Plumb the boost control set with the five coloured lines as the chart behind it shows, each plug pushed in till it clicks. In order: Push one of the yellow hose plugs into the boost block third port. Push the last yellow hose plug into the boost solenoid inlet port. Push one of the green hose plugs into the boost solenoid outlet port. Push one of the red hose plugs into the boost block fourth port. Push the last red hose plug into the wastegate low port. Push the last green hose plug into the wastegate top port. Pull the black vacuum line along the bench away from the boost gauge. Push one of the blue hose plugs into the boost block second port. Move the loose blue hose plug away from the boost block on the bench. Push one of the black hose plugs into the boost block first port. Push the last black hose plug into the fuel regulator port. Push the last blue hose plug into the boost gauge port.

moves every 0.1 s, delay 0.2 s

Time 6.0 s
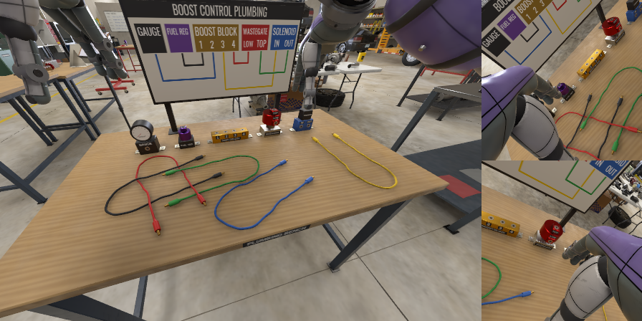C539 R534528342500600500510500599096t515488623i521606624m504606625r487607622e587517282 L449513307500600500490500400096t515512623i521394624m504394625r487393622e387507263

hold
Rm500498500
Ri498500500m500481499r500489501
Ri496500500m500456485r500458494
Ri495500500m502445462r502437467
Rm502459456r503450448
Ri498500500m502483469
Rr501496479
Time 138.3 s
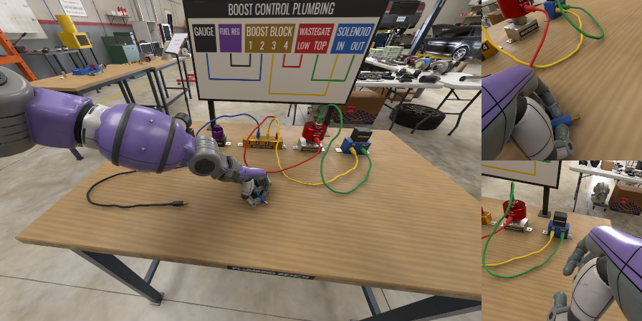C539 R608548296461591512528500596014t517527606i517568608m506544574r490540566e623536199 L515597322529591471430500429000t518465605i519443607m507457570r490460562e421519297

Li502510495m500500497r500500497
Lt500489495i502511494m500500497
Lt501490495m500500497r500499497
Lt501489494m500500497
L500500500t501485492i503515491r500499498
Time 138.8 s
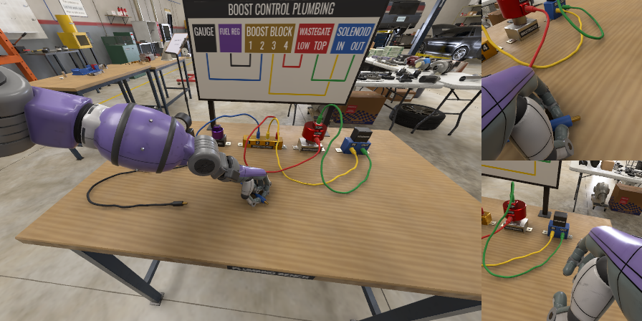C539 R608548296461591512528500596014t517527606i517568608m506544574r490540566e623536199 L515596322529591471430500429001t518466606i518443607m507457566r490459558e421519297

L500496500t501490495i502511494m500499498r500499498
L500491499
L503482497500501500500m500499499r500499499
L508475494500502500500m500499499
L515471487500504500500
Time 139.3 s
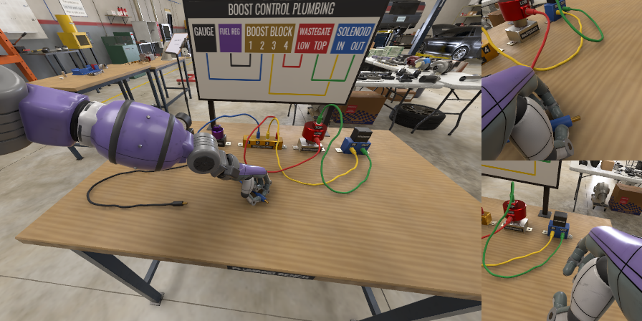C539 R608548296461591512528500596014t517527606i517568608m506544574r490540566e623536199 L515592321529591471429500429001t518466606i518443607m507456563r490458556e420517296

L523470480500505500500
L528470475500506500500
L531472474500507500500t501489494e522481502
L533481474500507500500t501487493i503514492e528482503
L536492475500507500500i503513492r500499500
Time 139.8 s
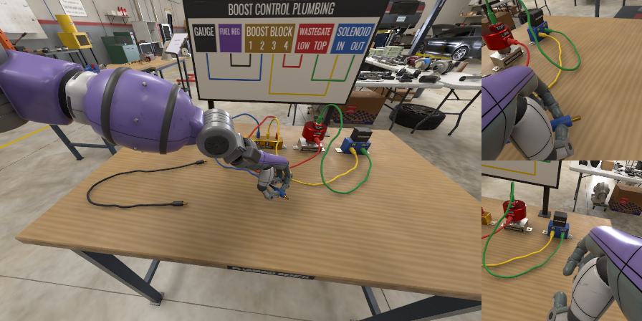C539 R608548296461591512528500596014t517527606i517568608m506544574r490540566e623536199 L527577311526591469423500436002t518466606i518443607m507455562r490457556e427508296

L539504476500506500500t501490495i502510494
L541512478500506499500
L542517478500506499500
L542518478500506500500t501489494i502511493e541518508
L541518478500506500500t502487493i503513492
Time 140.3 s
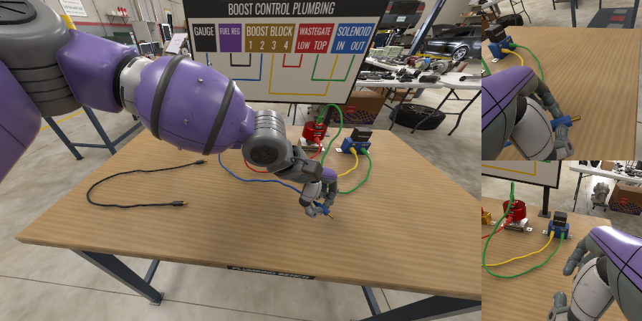C539 R608548296461591512528500596014t517527606i517568608m506544574r490540566e623536199 L548579298522591466416500446002t518466606i518443607m507455562r490456556e447507300

L538517481500505499500t502484491i504515490
L530519484500504499500t502482489i504517488
L520519489t502480488i504519487
L510519495501501500500t503478486i505521485
L503519499t502482489i504518488
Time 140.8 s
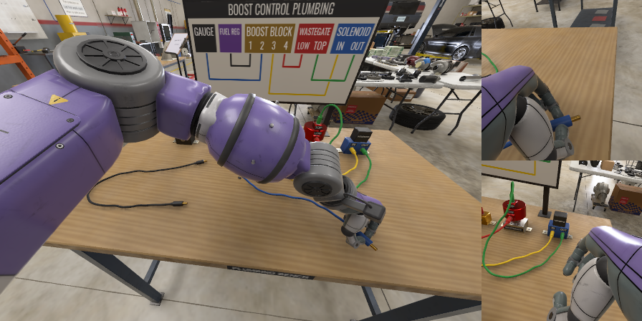C539 R608548296461591512528500596014t517527606i517568608m506544574r490540566e623536199 L566589288519591464412500453001t518465606i519443607m507455562r490456556e466518301

L500515501t501486492i503514491m500500499r500500499e498517503
L500510501t501490495i502510494e496516503
hold
hold
hold
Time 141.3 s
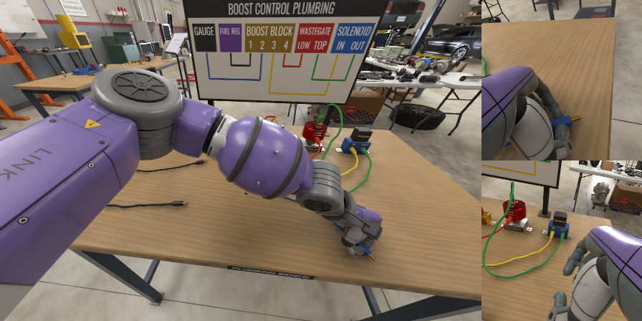C539 R608548296461591512528500596014t517527606i517568608m506544574r490540566e623536199 L567596288519592464411500454002t518466606i518443608m507455562r490456555e467524302

hold
L500501500t500495497i501505497
Lt500499500i500501500
Lt500501500i500499500
Lt500502500i500499500
Lt500503500i500499499
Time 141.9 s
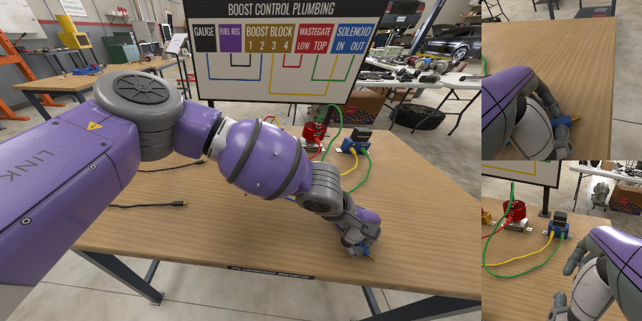C539 R608548296461591512528500596014t517527606i517568608m506544574r490540566e623536199 L567596288519592464411500454003t518466607i518441608m507455561r490456555e467524302

L500499500t500503500i500498499
L500494500t500508500i499491499m500501505r500502504
L500489500t500505500i499492500m500501506r500502505
L500484500m500501506r500501505
L500480500m500500506r500501506
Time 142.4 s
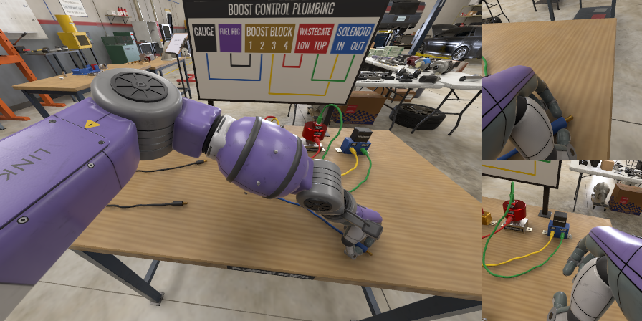C539 R608548296461591512528500596014t517527606i517568608m506544574r490540566e623536199 L567594288519592464411500454014t518474606i517434607m507456566r490458558e466523302

L500478500m499500506r500501505
L500479500m499500505r500501505
L500487499
Le500495499
L500500500
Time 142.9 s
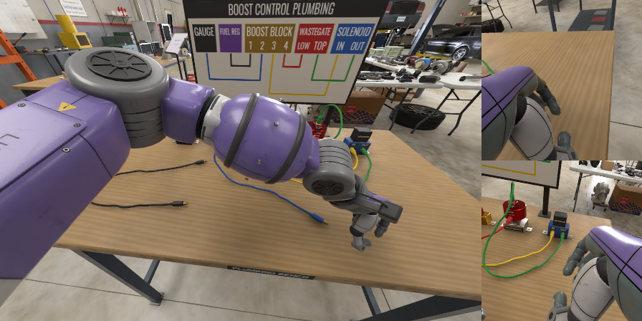C539 R608548296461591512528500596014t517527606i517568608m506544574r490540566e623536199 L567584288519592464411500454015t518474606i517432607m506456573r490460565e465518302

hold
hold
hold
hold
L493495501500496500500
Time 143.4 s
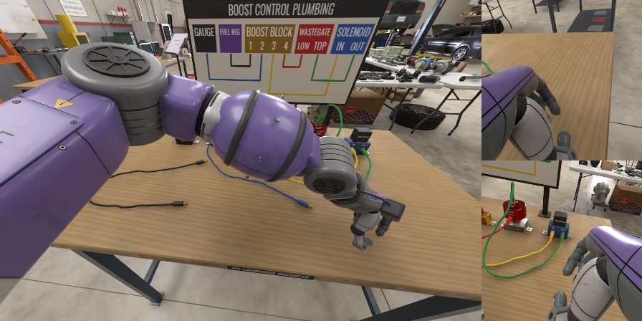C539 R608548296461591512528500596014t517527606i517568608m506544574r490540566e623536199 L567584288519592464411500454015t518474606i517432608m506456574r490460566e465517302

L484489502500492500500
L469482505500487500500
L456478508500482500500e454479497
L448478513500480500500e447482494
L446481517499481500500e445487491
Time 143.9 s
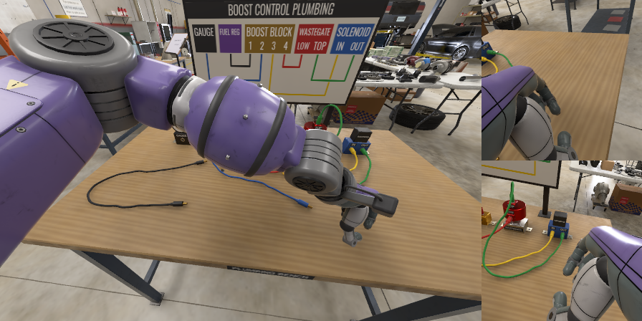C539 R608548296461591512528500596014t517527606i517568608m506544574r490540566e623536199 L554577290525592469422501438015t518474606i517432608m506456574r490460566e452510301

L443485523499481500500e442491487
L442490527500481501500e444496484
L442494529500482501500e446498480
L442496531500482501500
L445500532499483501500
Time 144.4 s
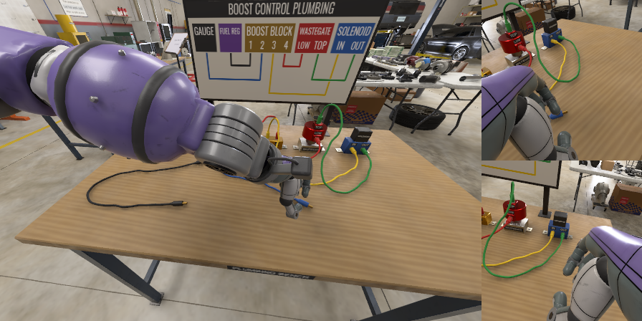C539 R608548296461591512528500596014t517527606i517568608m506544574r490540566e623536199 L525569303536591480448501414015t518474606i517432608m506456574r490460566e421506293

L446503533499484501500e459509477
L448505535500484501500e463509477
L449506535500484501500e469510478
L452509535500485501500e474512481
L454511536500485500500e480511484
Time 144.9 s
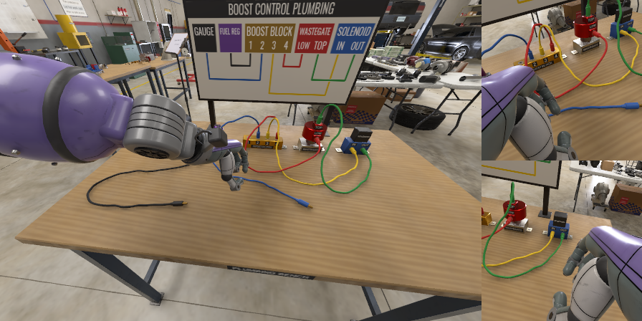C539 R608548296461591512528500596014t517527606i517568608m506544574r490540566e623536199 L496570322540591490477500403015t518474606i517432608m506456574r490460566e400511281

L455513537500485500500
L456515538500484501500
L456518540500483501500
L458521541500483500500e497511500
L463523540501483500500e502509505
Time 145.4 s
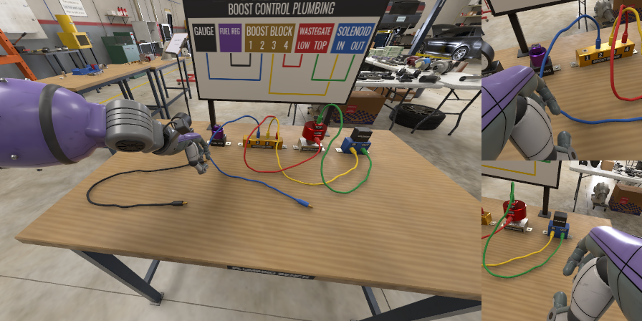C539 R608548296461591512528500596014t517527606i517568608m506544574r490540566e623536199 L472578343541591502506500400015t518474606i517432608m506456574r490460566e392518275

L468524537501484501500e506508509
L477520529500487501500
L485513519500492500500
L494506509501496500500
hold
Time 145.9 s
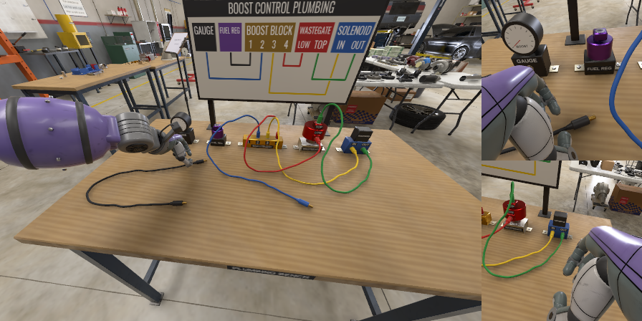C539 R608547296461591512528500596014t517527606i517568608m506544574r490540566e623535199 L456588360539591512530499405015t518474606i517432608m506456574r490460566e394522279

hold
hold
L507502502
L513506504500499500500
L516510505500498501500
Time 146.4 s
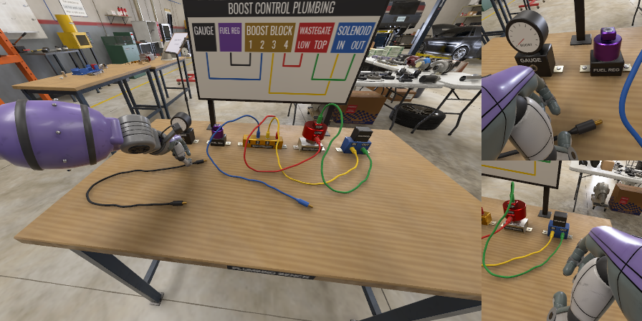C539 R608547296461591512528500596014t517527606i517568608m506544574r490540566e623535199 L457589361539591513531500405015t518474606i517432608m506456574r490460566e395523280

L515513505
L511512503
L505510501
L501507500
L500504500
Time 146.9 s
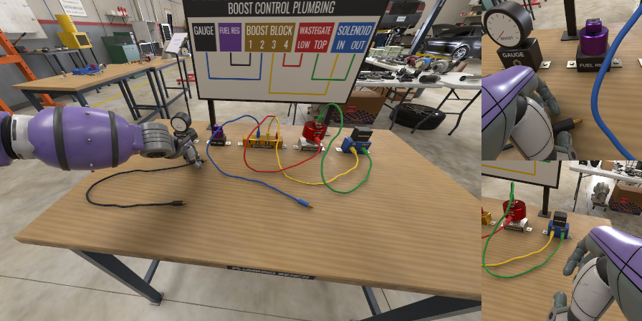C539 R608547296461591512528500596014t517527606i517568608m506544574r490540566e623535199 L463595363538592513533500406015t518474606i517432608m506456574r490460566e400525285

L500502500
Lt499500500
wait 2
Lt500495500i501505500
hold
Li500505500
Li500505500
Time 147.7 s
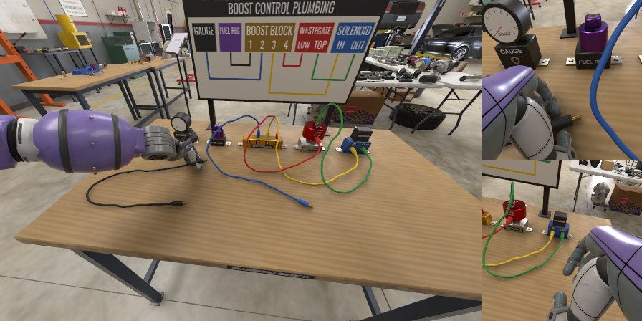C539 R608547296461591512528500596014t517527606i517568608m506544574r490540566e623535199 L463596363538591514533500406010t518471606i518436608m506456574r490460566e400526285

Li500505500
Lt500498500i501505500
Lt500497500i501505500
Lt500496500i501505500
Lt500497499i500504498
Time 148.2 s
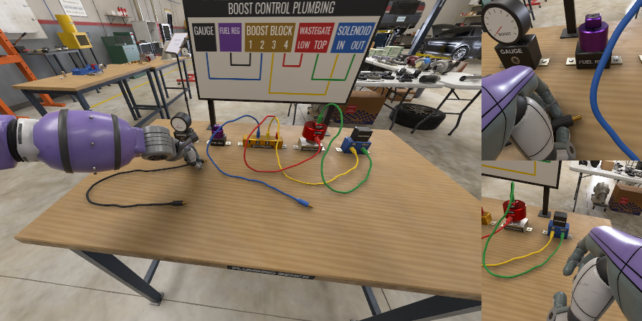C539 R608547296461591512528500596014t517527606i517568608m506544574r490540566e623535199 L463596363538591514533500406004t518468606i519441608m506456574r490460566e400526285

Lt501488493i502511492m500500498r500500498
Lt502480487i504518486m501500497r500500497
Lt502483491i504515490
Lt501489495i502511494m500500497r500500497
Lt501492496i502508496m500500497r500500497
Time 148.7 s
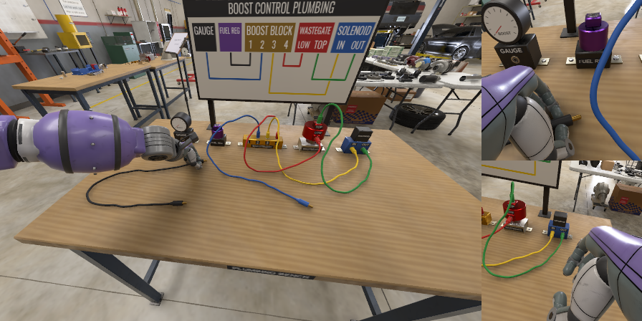C539 R608547296461591512528500596014t517527606i517568608m506544574r490540566e623535199 L463596363538592514533500406001t518465605i519443606m507456571r490459563e400526285

Lm500500497
Lm500500497r500500497
hold
L500498500m500500497r500499497
L500493500
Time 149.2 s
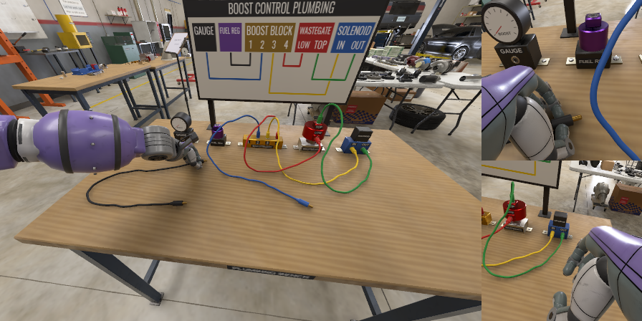C539 R608547296461591512528500596014t517527606i517568608m506544574r490540566e623535199 L463596363538591514533500406001t518466605i520443607m506456567r490459559e400526285

L499487499502502502500e497492497
L496483496505505504500i500509495m500499498r500499499e494491493
L493481493509510508500e489491488
L491484489512514511500
L489485487515517513500
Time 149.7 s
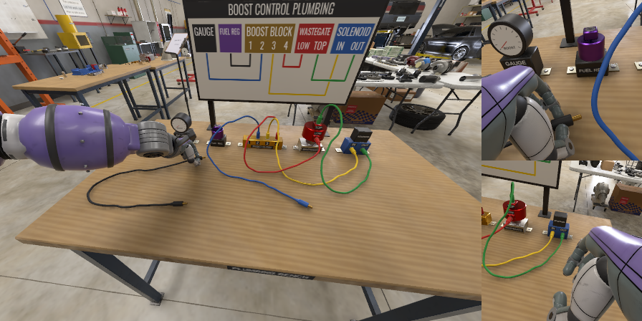C539 R608548296461591512528500596014t517527606i517568608m506544574r490540566e623536199 L461589361533593518525509404002t518466605i518443607m507455563r490458556e397523282

L488486487516518514500
L488486487516518514500t501491495i502510494r500499499
L488487486516518514500t501488494i503512493
L489487487516519514500t501486492i503514491
L490487490516519514500t501484491i503516490
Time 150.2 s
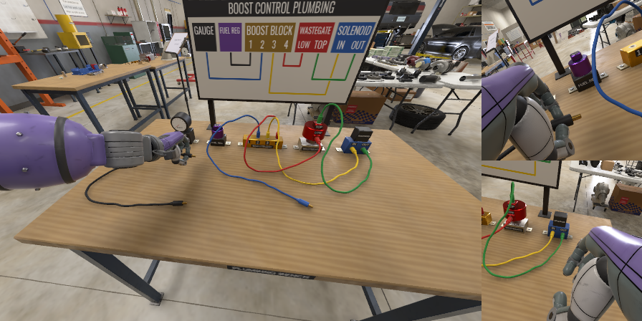C539 R608547296461591512528500596014t517527606i517568608m506544574r490540566e623535199 L454581355518591537488539409002t518465605i518443607m507455563r490457556e387524269

L492487496516519514500t502482489i504518488
L495487502516518514500t502480487i504520486
L498488508516518514500
L501490512516518514500t503478486i505522485
L504492515516519514500
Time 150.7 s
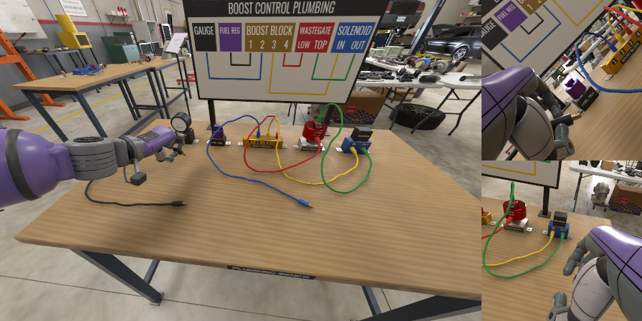C539 R608547296461591512528500596014t517527606i517568608m506544574r490540566e623535199 L451574355511581558447554435001t518465605i519443607m507455563r490457555e381527260

L507495516516518514500
L509498517516518514500
L510501518516518514500
L510503518516518514500
L510504518516518514500
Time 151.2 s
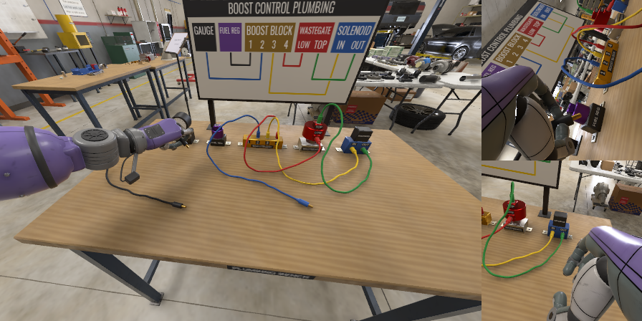C539 R608547296461591512528500596014t517527606i517568608m506544574r490540566e623535199 L455571364515563576416549475001t519465606i519443608m507455563r490457555e383534265

L510503518516518513500
L511502518516517513500
L511502519517518514500
L511502519517518514500t501479487i505520485
L512503518515517513500i505521485
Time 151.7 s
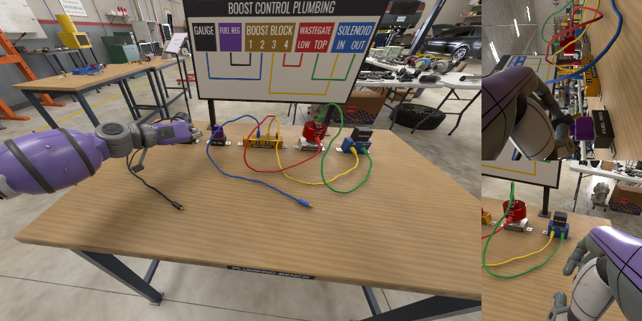C539 R608547296461591512528500596014t517527606i517568608m506544574r490540566e623535199 L461572375528544585405526518001t519465606i519443608m507455563r490457555e391548274

L514503516513515512500i505520485
L519504511510511509500t501482489i504519487m500500499
L525505505506506506500t500486492i503515490m500499498r500499499
L529505500503503503500t500490495i502511493
L531506498t500489495i502512494
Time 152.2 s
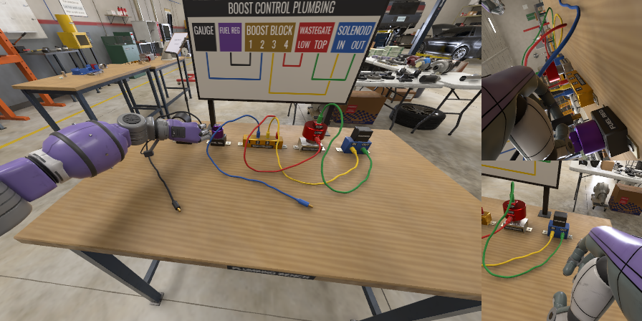C539 R608547296461591512528500596014t517527606i517568608m506544574r490540566e623535199 L471574381541532585410502543001t518465606i519443608m507455562r490456555e402551284

L533506499m500500501r500501500
L534503501
L533500505
L532498508
L531497512
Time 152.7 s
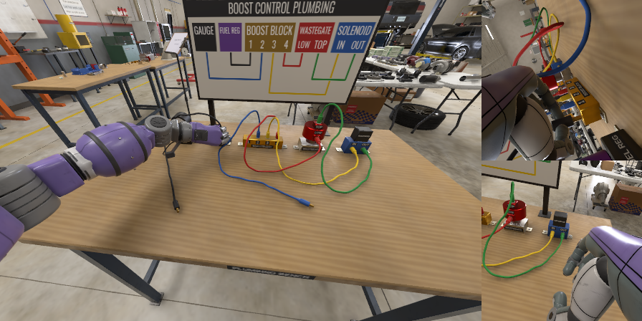C539 R608547296461591512528500596014t517527606i517568608m506544574r490540566e623535199 L488576382542532585410501544002t518466606i518443609m506454562r490457555e410552290

L530498515
L528498518t501487493i503513492r500500501
L524499518
L520501516t501488494i503512493
L517502513
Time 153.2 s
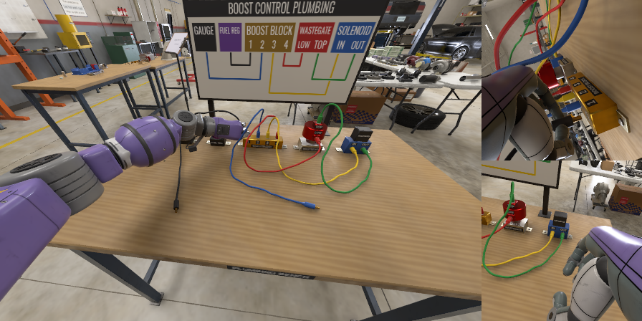C539 R608547296461591512528500596014t517527606i517568608m506544574r490540566e623535199 L504575390542532585411501545002t518466606i518443608m507454562r490457555e426552298

L512503509
L507503506
L504502503
hold
hold
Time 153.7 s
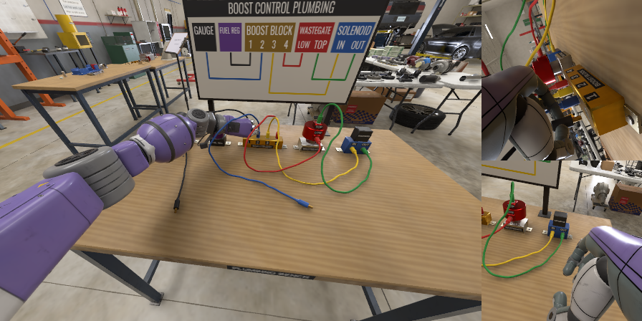C539 R608547296461591512528500596014t517527606i517568608m506544574r490540566e623535199 L510576395542532585410501544002t518466606i518443609m507454562r490457556e436552300

L500500500
hold
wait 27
L501502500497500501500
L501504500495500501500
L501504500496500501500t501487493i503513492
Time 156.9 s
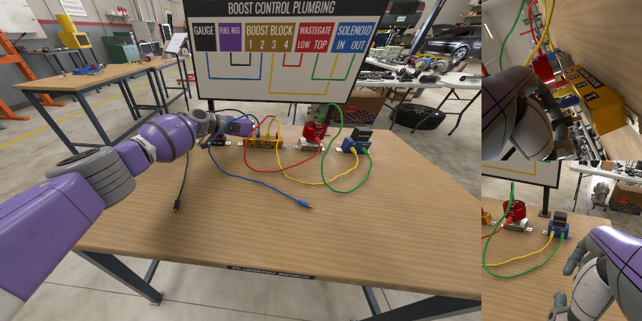C539 R608547296461591512528500596014t517527606i517568608m506544574r490540566e623535199 L510577395542534584410501544002t518466606i518443609m507454562r490457556e437552301

L499504500t501488494
L499503499
L499503499
L498502499
L498503499t502487493
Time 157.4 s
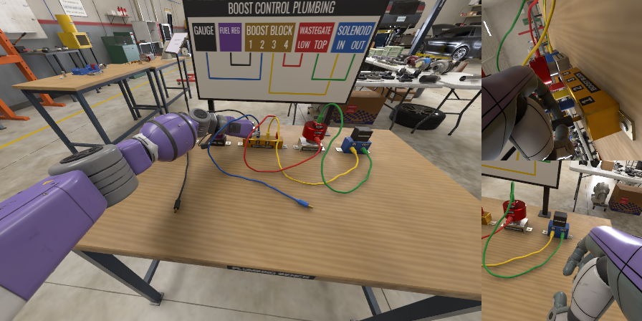C539 R608547296461591512528500596014t517527606i517568608m506544574r490540566e623535199 L510578394542537583410502544002t518466606i518443608m507454562r490457556e437551301

L499503500t502484492i503515490
Lt502482490i504518488
Lt503480488i505520486
L500503501t503478486i505521484
Lt504476484i506523482
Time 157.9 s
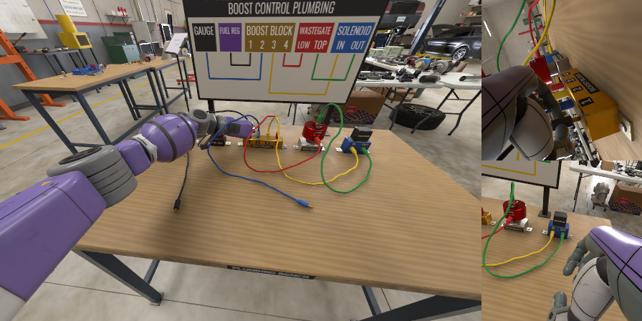C539 R608547296461591512528500596014t517527606i517568608m506544574r490540566e623535199 L510578394542537583410502544002t517465606i518443608m507454562r490457556e437551301

hold
hold
L500500500
L500498500
L499498500
L498499499t502480488i504520486
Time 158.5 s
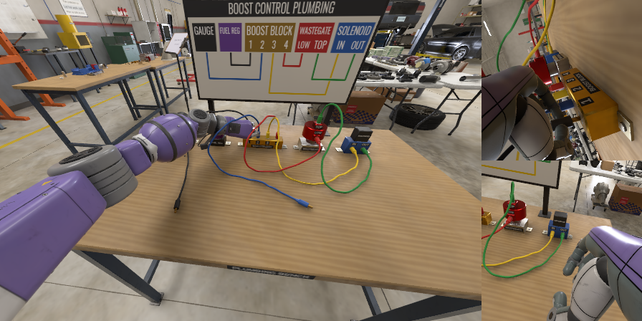C539 R608547296461591512528500596014t517527606i517568608m506544574r490540566e623535199 L510578394542537583410502544001t518465606i518443608m507454562r490457556e437551301

L499500499t501484491i503516489m500500499r500499499
L500501500t501488494i503512493
L500501500
L500502499t501488494m500500501
L499502499
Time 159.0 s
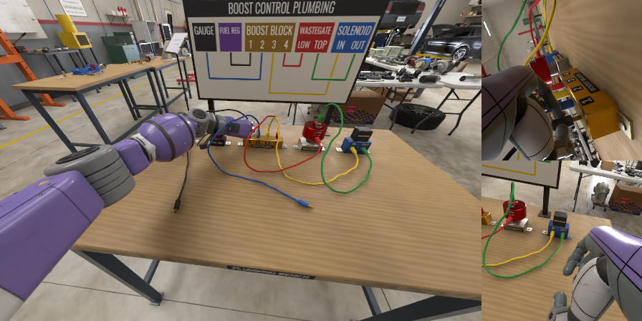C539 R608547296461591512528500596014t517527606i517568608m506544574r490540566e623535199 L509578394542537583410502544002t518465606i518443608m507454561r490456555e436551301

Lt501487493i503513492r500501501
L499503500t502484491i503515490
L500503500t502482490i504517489
Lt503480488i505519486
Lt503478486i505521484
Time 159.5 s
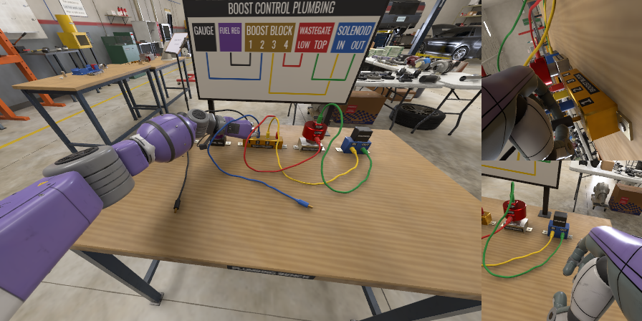C539 R608547296461591512528500596014t517527606i517568608m506544574r490540566e623535199 L509578394542537583410502544002t517465606i519443609m506454562r490457556e436551301

Lt504476484i506523482
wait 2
L500501501
L500499501
L502499502
L504499503t503480487i505520486
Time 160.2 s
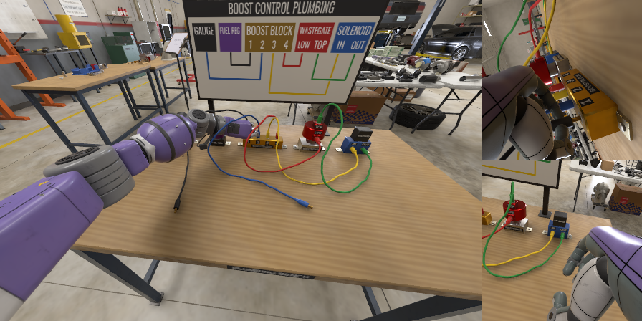C539 R608547296461591512528500596014t517527606i517568608m506544574r490540566e623535199 L509578394542537583410502544001t518465606i518443608m507454562r490457556e436551301

L503500502t502484491i504516490m500500499r500499499
L501501501t501488494i503512493
L499502500
hold
L499502500t501487493i503513492m500500501
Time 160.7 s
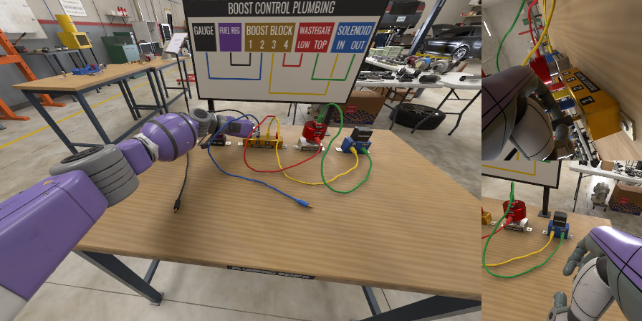C539 R608547296461591512528500596014t517527606i517568608m506544574r490540566e623535199 L510578395542537583410502544002t518465606i518443609m507454561r490456555e438551301

L499502500t501484491i503515490r500501501
L499503500t502482490i504517488
Lt502480488i504519486
Lt503478486i505521484
Lt503476485i505523483
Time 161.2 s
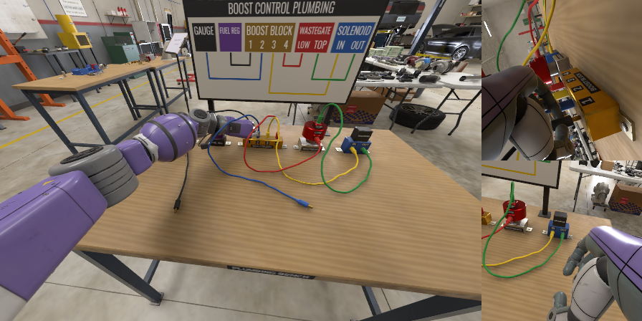C539 R608547296461591512528500596014t517527606i517568608m506544574r490540566e623535199 L510578395542537583410502544002t518465606i519443608m507454562r490457556e438551301

hold
hold
L499501500
L499500500
L498500500
L496500500
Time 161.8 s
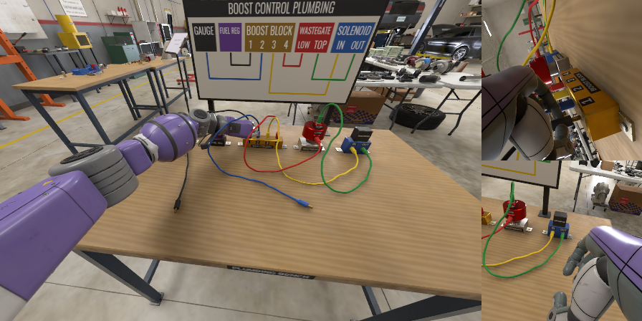C539 R608547296461591512528500596014t517527606i517568608m506544574r490540566e623535199 L510578394542537583410502544001t518465606i518443609m507454562r490457556e437551301

Lt503480487i505520485r500500499
L499501500t502484491i503517489m500500499r500499499
L500502499t502489494i503513492
hold
L499502499
